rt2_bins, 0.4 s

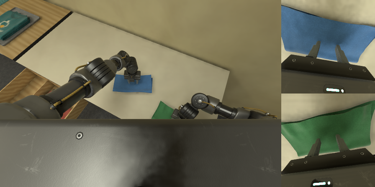R 271 -241 196, -1 0 -100, -51 -86 0, 50. L 563 56 196, 0 0 -100, -6 -100 0, 50. Base. Head 0 66. Camera 110 0 996, 41 0 -91, 0 -100 0

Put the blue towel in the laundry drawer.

0 128 128 124 128 128 128 138 128 129 124 128 129 128 140 128 128 128 128 128
